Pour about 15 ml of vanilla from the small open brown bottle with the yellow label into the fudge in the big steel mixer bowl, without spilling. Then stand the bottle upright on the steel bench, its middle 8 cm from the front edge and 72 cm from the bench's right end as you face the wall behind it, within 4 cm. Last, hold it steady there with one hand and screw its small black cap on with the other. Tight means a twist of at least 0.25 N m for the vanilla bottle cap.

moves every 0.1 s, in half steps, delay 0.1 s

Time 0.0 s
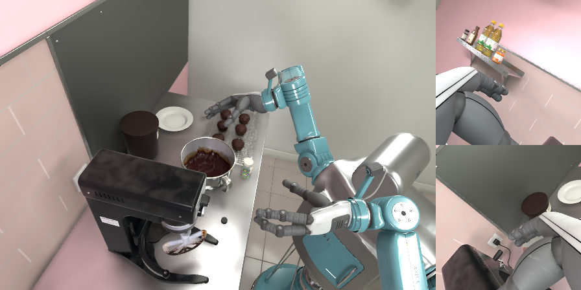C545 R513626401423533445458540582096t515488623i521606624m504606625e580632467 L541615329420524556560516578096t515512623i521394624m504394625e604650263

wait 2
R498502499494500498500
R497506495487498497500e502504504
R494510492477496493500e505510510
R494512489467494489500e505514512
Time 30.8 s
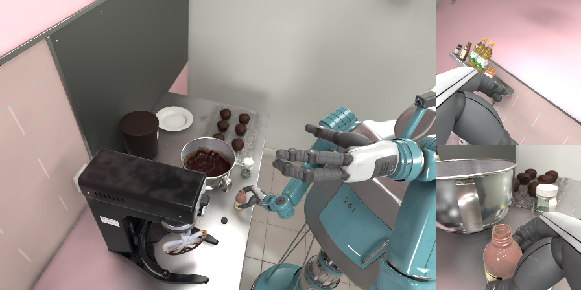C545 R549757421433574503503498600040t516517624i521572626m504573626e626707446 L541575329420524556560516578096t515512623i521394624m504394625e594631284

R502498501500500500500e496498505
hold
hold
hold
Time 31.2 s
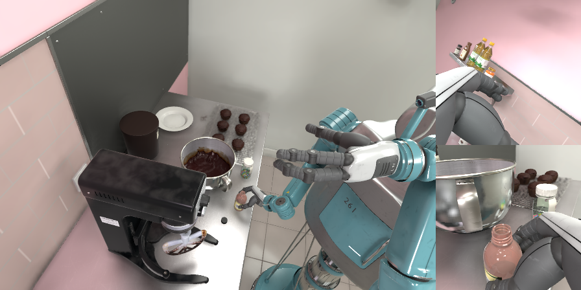C545 R549757421433574503503498600040t516517625i521572626m504573626e625707446 L540575329420524556560516578096t515512623i521394624m504394625e594631284

hold
hold
R498500499498498499500t500515498i499491498m500494499 L500510503500502500500t500496501i500504501m500504500
Rt500502500i500498500m500499500 L502522504498504499500m500505500e506510481
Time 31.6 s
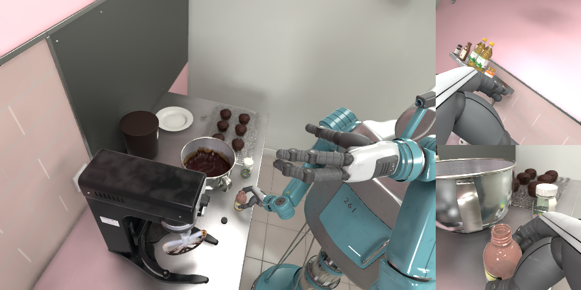C545 R549757421433574503503498600040t516517625i521572626m504573626e625707447 L541575329421524556560516578096t515512623i521395624m504394625e594632284

R500500500t500499500i500501500m500501500 L502540507500508497500i500505501m500505500e512518465
Rt500499500i500502500m500502500 L503556508500512497500t500498500i500502500m500501500e518526452
Rt500499500i500502500m500503500 L504578514498516496500t500491502i500506501m500502500e527534439
Rt500498500i500503500m500503500 L504594517497518495500t500497500i500501500m500502500e535534433
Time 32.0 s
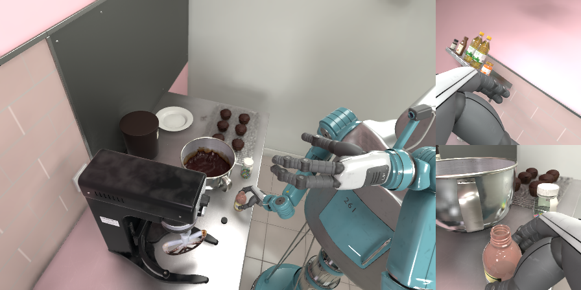C545 R549757421433575502502499600045t516515625i521574626m503575626e625707447 L541585331425525561565516574092t515507624i521400625m504399625e598637275

R503496500t500494500i500508500m500507500e508500494 L505602518495520493500t500493501i500503501m500503500e541536432
R508492499t500490499i500513499m500512499e519502490 L507606519497522492500t500487501i500508501m500505500e536552450
R514484499t500486499i500516499m501515499e530498487 L507606519498522493500t500503499i500499499m500501500e527578476
R517478499t500484500i500517500m501517500e536496486 L505606518497522495500e525592490
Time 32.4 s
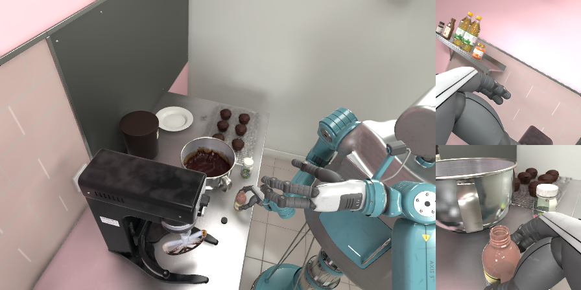C545 R550756421434575502502499600062t515507624i521584625m503585626e629706445 L543607335435530570576514564076t515496626i521407627m504403625e605649264

R518474500t500487500m500514500e531494492 L504604520497520495500e531586490
R520470499t500493500i500508500m500509500e523492501 L505604518498520493500i500498500
R518456495503496497500e520490502 L506604521497522492500t500501500
R514440491505492494500e518492500 L506604521495522493500
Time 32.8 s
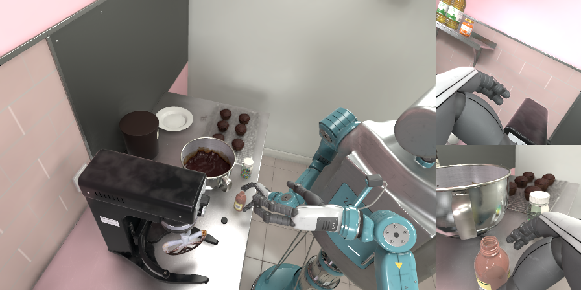C545 R554750420434575502502499600094t515492624i521600626m504601626e635705445 L544629339448533579585512551088t515505624i521401625m504402625e612665262

R499432486508484488500 L504606520497520495500
R482432478509476481500 L505606518497520495500
R468440472511472478500e471518482 L504604520498520493500
R464452471511472478500e467522471 L503606518498520493500
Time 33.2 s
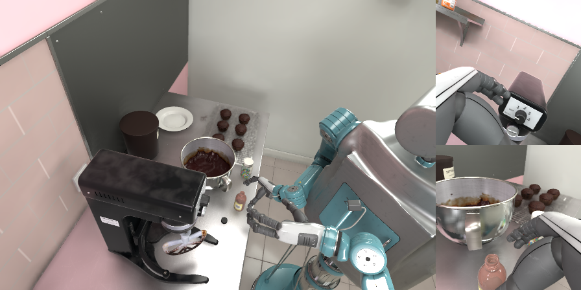C545 R553736416442582498488494599094t515492624i521601625m504601626e632706444 L546652344462538585592509537088t515505624i521401626m504402625e622678261

R461466468511472478500e452524473 L504606520497520495500
R457482464510472477500e435522480 L504604520497520495500
R454504462510470477500 L504604522497520495500
R452526461511470478500e449516474 L504606520498520493500
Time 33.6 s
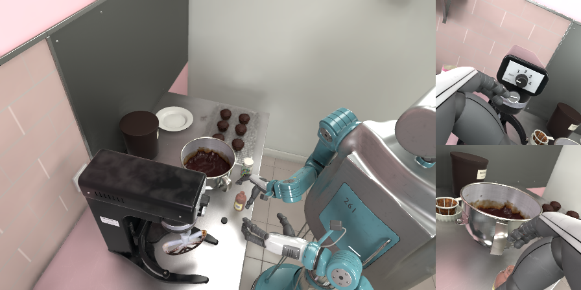C545 R545730409457590494467490594094t515492624i521601625m504601626e620710439 L548674349476540588597506523088t515505624i521401626m504402625e628684261

R458542463510470480500e468512472 L504604520498520493500
R464548468509470481500e476508482 L505600518497520495500
R472540481507470480500 L504586517497518495500
R475528492509468481500 L502570513497514495500
